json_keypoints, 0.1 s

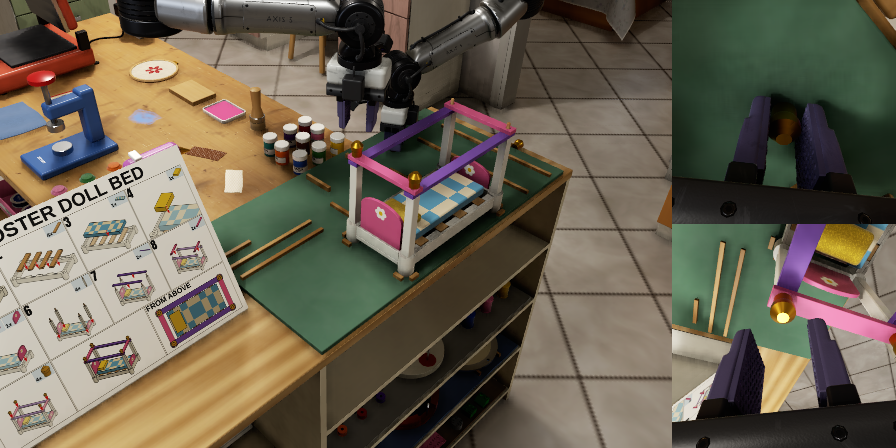R 547 -250 275, 0 1 -100, 78 62 0, 34. L 345 19 32, 0 0 -100, -62 79 0, 22. Base. Camera 1293 -849 817, -63 46 -63, 59 81 1
{"right": {"points": [547.0, -251.2, 394.8, 525.8, -267.3, 274.6, 568.5, -233.5, 274.9]}, "left": {"points": [345.7, 19.7, 152.5, 332.4, 35.6, 32.5, 358.3, 2.8, 32.5]}, "base": [0.0, 0.0, 0.000]}

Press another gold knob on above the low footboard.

{"left": {"points": [345.6, 19.6, 152.5, 339.1, 27.0, 32.5, 351.5, 11.3, 32.6]}, "base": [0.0, -0.1, 0.000]}
